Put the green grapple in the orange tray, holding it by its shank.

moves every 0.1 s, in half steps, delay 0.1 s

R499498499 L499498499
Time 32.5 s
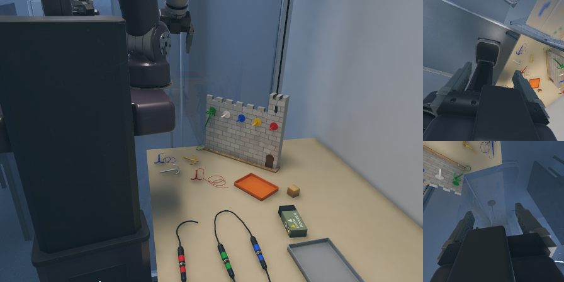C526 R468553528485591539402493480094e458458454 L401557514500600500593500537094e383464457

R501504499500496497500
R504512498501492490491
R511528500501482482500
R521546501501472470493
R528556502502464463500
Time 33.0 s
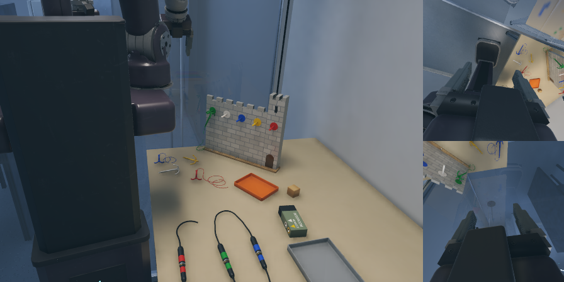C526 R471560529492592538405505468078e460458459 L401557514500600500593500537094e383464457

R528558502502460460493
R528558502500460459500
R527558501500458459493
R527556501500458459500
R527554501501458462493
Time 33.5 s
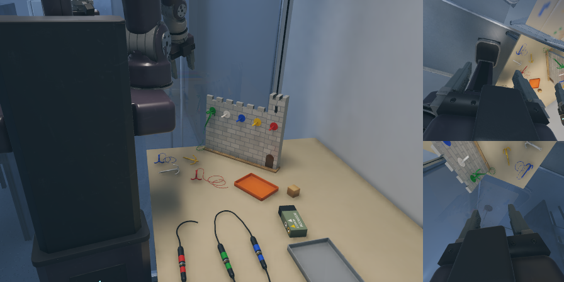C526 R478576530512591539432536436064e464462475 L401557514500600500593501537094e383464457

R525554499501458462500
R525554499501458462500e513540562 Le501500501
R525552499499456460500
R523550499499456460500
R520548500502456460500
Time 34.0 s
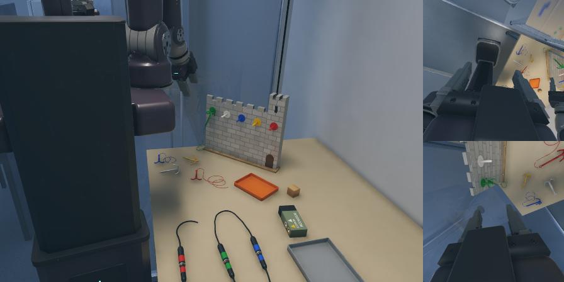C526 R485591531526585546477551417057e468473492 L401557514500600500593500537094e383464457

R518548498503456462500
R517548497502458463500
R516548498502458460500
R513546498503458459500
R510544496505460460500
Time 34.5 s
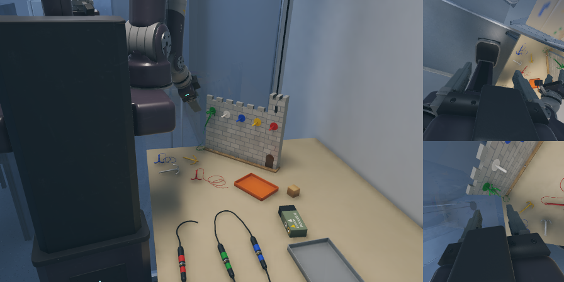C526 R490604531533574559530551419057e474493507 L401557514500600500593500537094e383464457

R507540493506462459500
R504536490506464459500
R501528490506470467500
R500518492505480477500
R498510493504490487500
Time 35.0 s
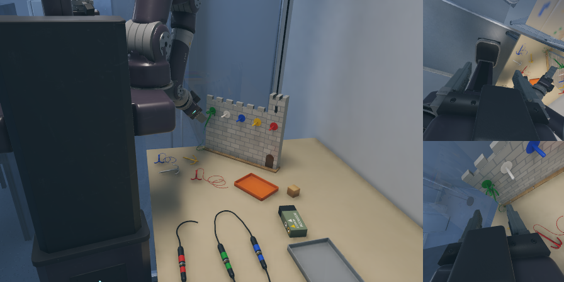C526 R492613530535560572565539435057e481515511 L401557514500600500593501537094e383464457

R498504496501496496500
hold
hold
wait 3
R497496497
hold
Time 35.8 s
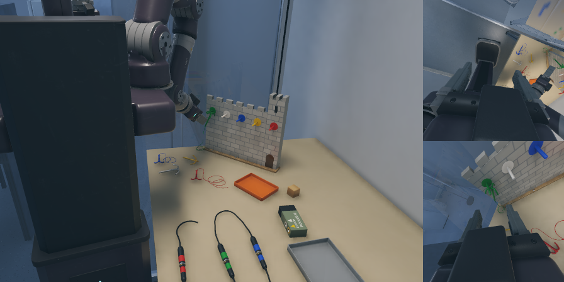C526 R492614530535559573567539437057e481516511 L401557514500600500593501537094e383464457

R498496496
hold
hold
R502504504500500500496
R506510511500500500489
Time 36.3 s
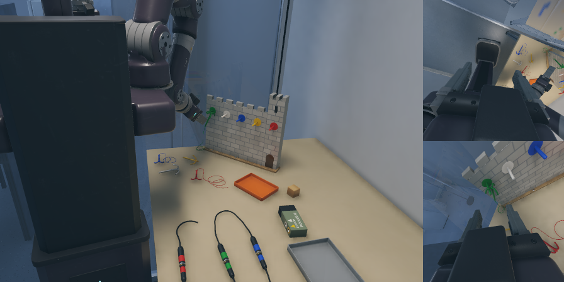C526 R492614530535559573567539437057e482516511 L401557514500600500593501537094e383464457

R515522525
R519530535500500497492
R521532539
R521532536500502500495
R518528534
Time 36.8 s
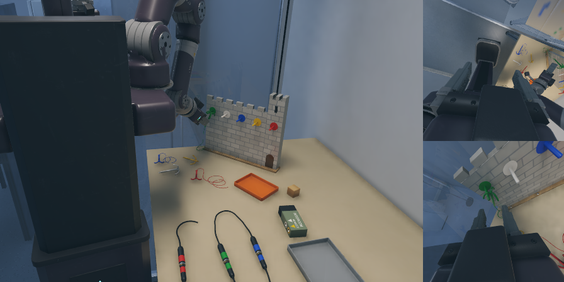C526 R497621538535558573568538437033e484522513 L401557514500600500593501537094e383464457

R513522529500500500497
R512516522
R507512515500500500492
R504508507
R502502504
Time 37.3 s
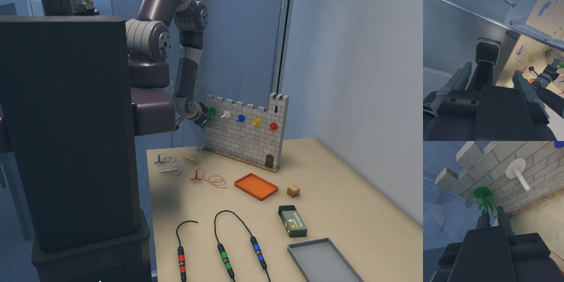C526 R500627545536558573567538437022e485526515 L401557514500600500593501537094e383464457

hold
hold
R500498497500500500478
hold
hold
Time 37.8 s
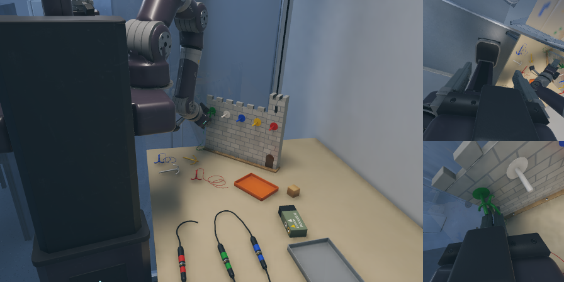C526 R500628546536559573567538436005e485526515 L401557514500600500593501537094e383464457

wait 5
R501492493
R501486487
R489486473
R475488457
R469478443496498496500
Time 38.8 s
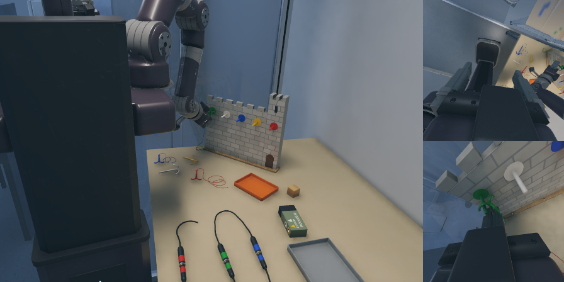C526 R499626542536559573567538436004e485524514 L401557514500600500593501537094e383464457

R470460441491494492500
R486434454484490488500
R504412470477486484500
R514400480473484479500
R518398481473484479500
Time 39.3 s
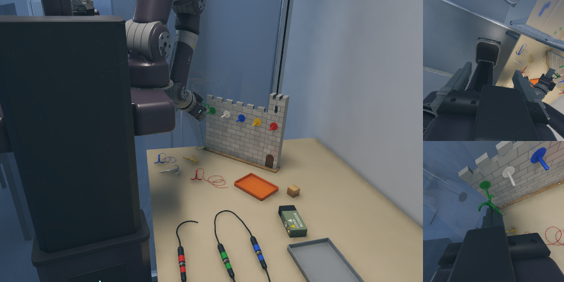C526 R496610530536565567576522438004e482502507 L401557514500600499593501537094e383464457

R518400481473486479500
R521406478473486479500
R523416473471484478500e461398405
R532428467471484478500
R537440461473486479500
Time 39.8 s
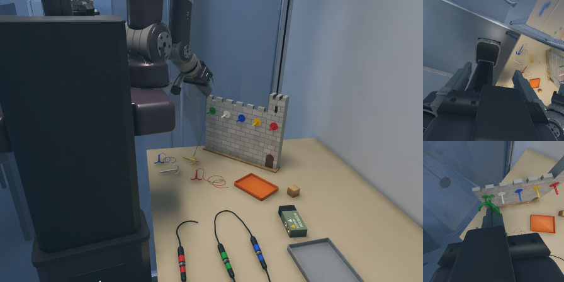C526 R501585525540574555585492449004e475472485 L401557514500600499593501537094e383464457

R543452455471486478500
R548466452471484478500
R554476446471484478500 L499500499
R559486441471486478500
R562494438471486478500
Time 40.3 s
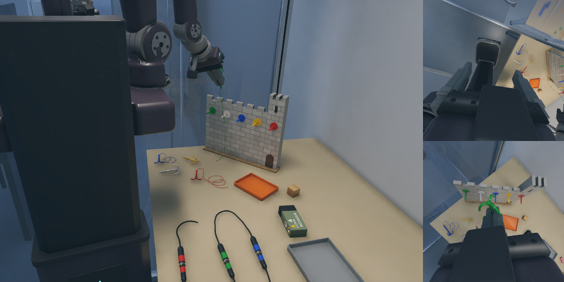C526 R514576512546578542588465467004e473465472 L401557514500600500593501537094e383464457

R565498435471486478500
R566500433471486478500
R566500433470486477500
R565502435471486478500
R559500441474488481500
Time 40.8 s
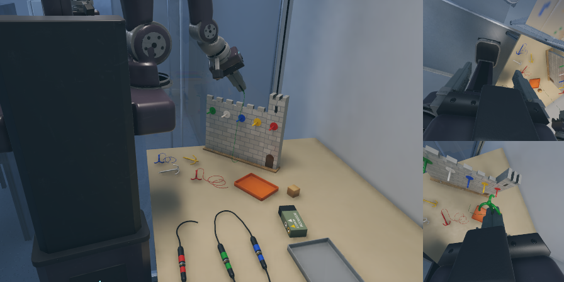C526 R531576495556577530582444492004e480466468 L401557514500600500593501537094e383464457

R550498448478490482500
R535498464483494486500
R519498477488496492500
R510498487
hold
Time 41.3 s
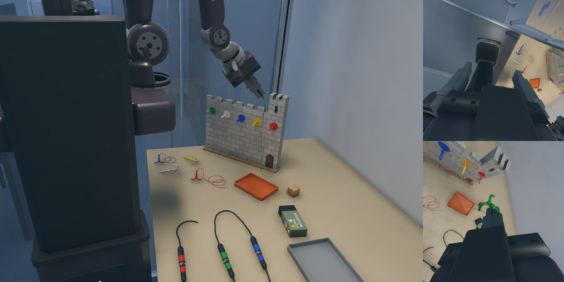C526 R541577486562575523576435507004e485467466 L401557514500600500593501537094e383464457

hold
hold
hold
hold
R497498500
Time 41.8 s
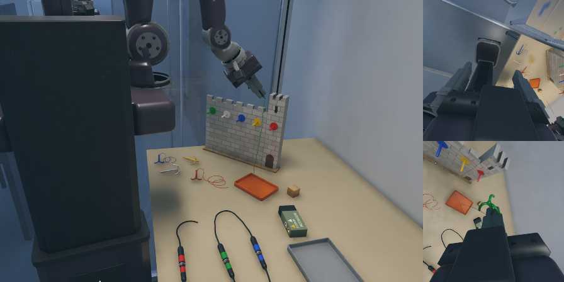C526 R541577485562575523576435507004e485467466 L401557514500600500593501537094e383464457

hold
R497498500
hold
hold
R499510499496498499500
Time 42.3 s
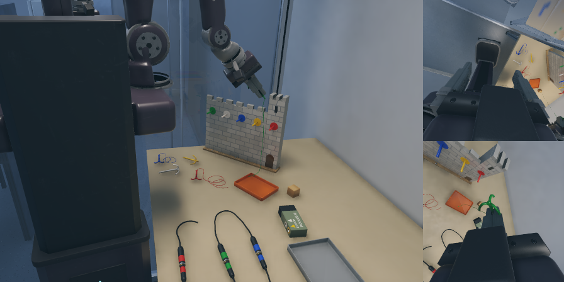C526 R541577486562575523576435507004e485467466 L401557514500600500593501537094e383464457

R499526499492496500500
R497548500484494502500
R497568500479490502500
R497582497473488502500
R497586497470488502500
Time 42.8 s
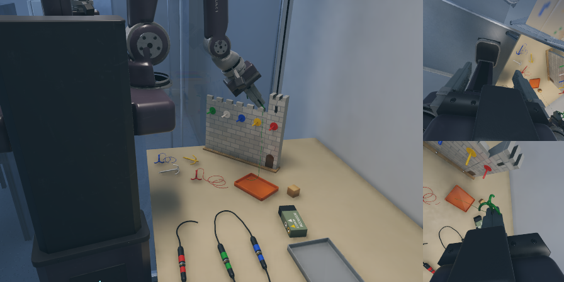C526 R541589486560578516576438520004e498477473 L401557514500600500593500537094e383464457

R496588499470488502500
R494588497470488502500
R494588497470488502500
R496588499472488503500
R499588499473488502500
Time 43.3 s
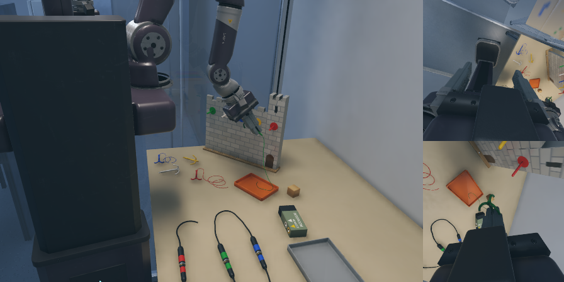C526 R541614486557582501573448544004e511499488 L401557514500600500593500537094e383464457

R501586496475488503500
R505584489479492502500
R510580484486494500500
R517576480
R519566477497498500500
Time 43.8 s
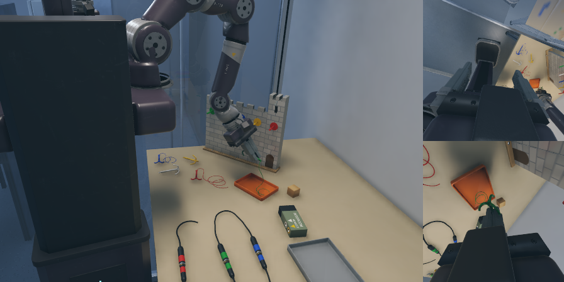C526 R544639483556582490570460559004e519522493 L401557514500600500593500537094e383464457

R515548481
R508530488
R503512494
hold
R499498499
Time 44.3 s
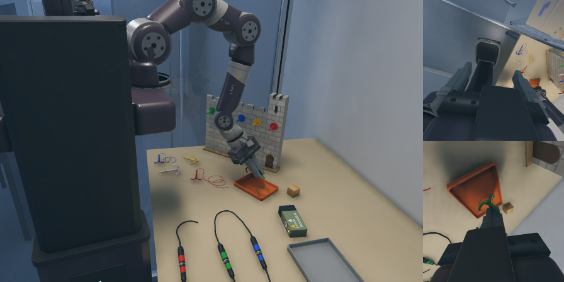C526 R546647480556582490570460559004e522530490 L401557514500600500593501537094e383464457

hold
hold
hold
R499508499
R499518499
R499526499
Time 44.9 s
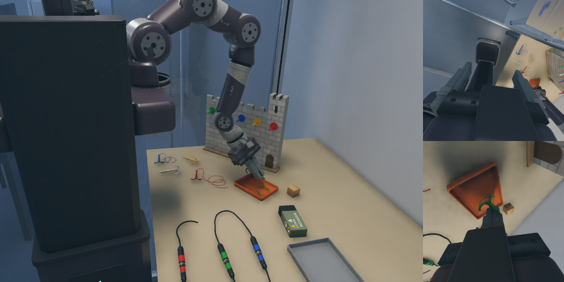C526 R546649480556582490570460559004e522532490 L401557514500600500593501537094e383464457

R497530497
R498528496
R500522497
R499512499
R497504500500500500511
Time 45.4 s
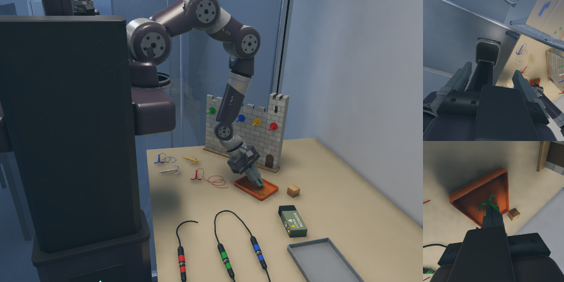C526 R546656480556582490570460559004e522539490 L401557514500600500593501537094e383464457

hold
hold
hold
hold
hold
R493490499500500500504
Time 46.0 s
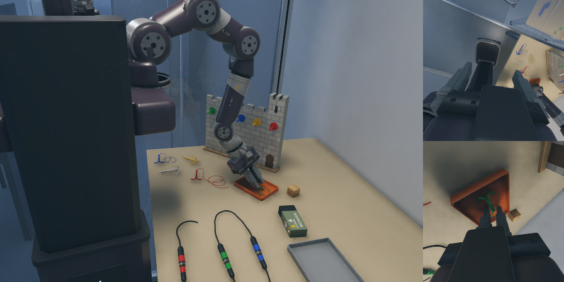C526 R546656480556582490570460559015e522539490 L401557514500600500593501537094e383464457

R486478500500500500516
R476464502
R469450501501500499518
R463436492
R459428485500500500515
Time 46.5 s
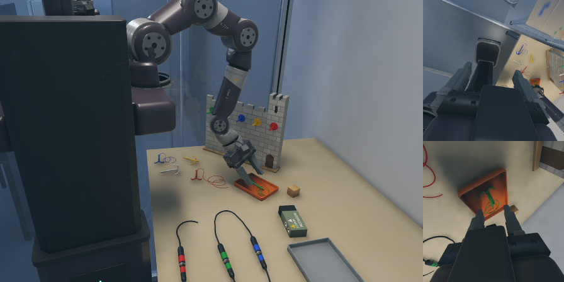C526 R540647480556582490570460559049e519530492 L401557514499600500593501537094e383464457

R461426483
R464432482500500500506
R473450485
R484470490
R493486496
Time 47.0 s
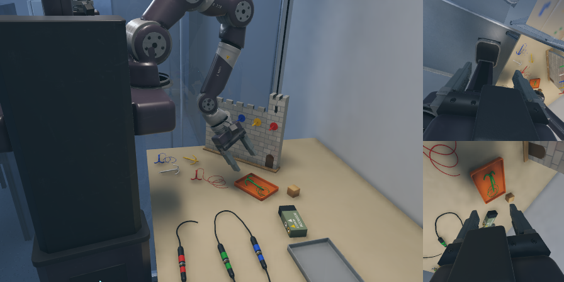C526 R532631476556583490570460559070e516516491 L401557514500600500593501537094e383464457

hold
R499498499
hold
hold
hold
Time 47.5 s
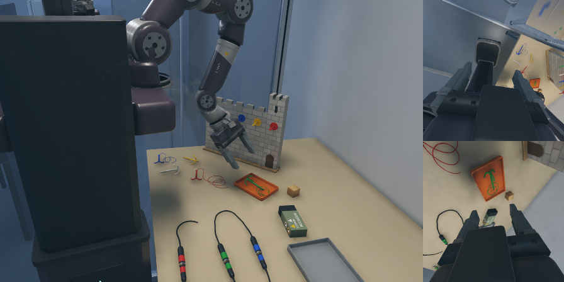C526 R531630476556582490570460559070e515516491 L401557514500600500593501537094e383464457

hold
hold
hold
hold
hold
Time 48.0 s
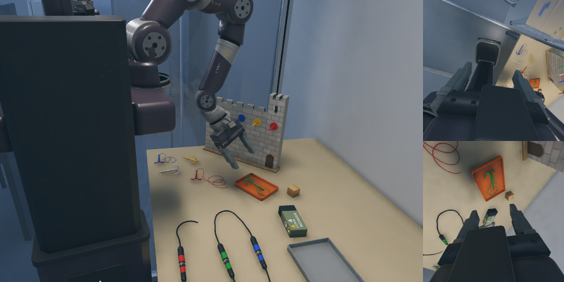C526 R531630476556582490570460559070e515516491 L401557514500600500593501537094e383464457

done
